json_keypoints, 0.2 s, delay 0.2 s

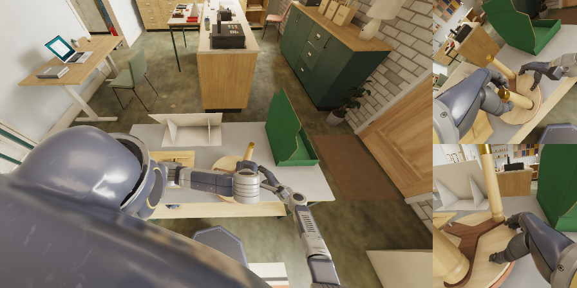R 480 29 76, -16 70 -70, 91 38 16, 83, tips 22 0 125, 21 98 126, 4 98 125, -9 99 121, -28 99 105. L 375 52 257, 0 -1 -100, -97 -25 0, 32, tips 15 -23 125, 24 -71 125, 6 -70 125, -10 -40 66, -21 -39 59. Base. Head 32 54. Camera 117 37 828, 49 31 -81, 53 -85 -1
{"right": {"points": [499.7, -54.1, 160.4, 433.0, 9.7, 68.0, 526.9, 48.9, 84.8], "thumb": [22.4, -0.3, 125.3], "index": [21.1, 97.8, 125.8], "middle": [4.4, 98.0, 125.2], "ring": [-8.7, 99.2, 121.1], "little": [-27.9, 99.0, 105.2]}, "left": {"points": [374.2, 53.4, 377.4, 349.5, 45.1, 257.5, 399.9, 58.4, 257.5], "thumb": [15.4, -23.3, 124.6], "index": [23.9, -70.8, 125.5], "middle": [5.8, -70.3, 125.3], "ring": [-10.2, -40.3, 65.6], "little": [-21.5, -38.5, 59.0]}, "base": [0.0, 0.0, 0.000], "head": [0.557, 0.941]}

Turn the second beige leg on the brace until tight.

{"right": {"points": [497.2, -52.1, 152.9, 428.0, 10.0, 60.2, 525.0, 50.9, 76.3], "thumb": [15.2, -3.8, 124.7], "index": [21.0, 97.1, 125.9], "middle": [4.0, 98.0, 125.2], "ring": [-12.4, 98.1, 121.7], "little": [-28.0, 99.4, 105.0]}, "left": {"points": [374.5, 53.5, 375.8, 349.3, 46.4, 255.8, 399.7, 60.0, 255.8], "thumb": [15.5, -22.9, 124.6], "index": [23.9, -69.9, 125.5], "ring": [-10.2, -40.3, 64.9], "little": [-21.2, -38.6, 59.0]}, "base": [-0.1, -0.1, 0.000]}
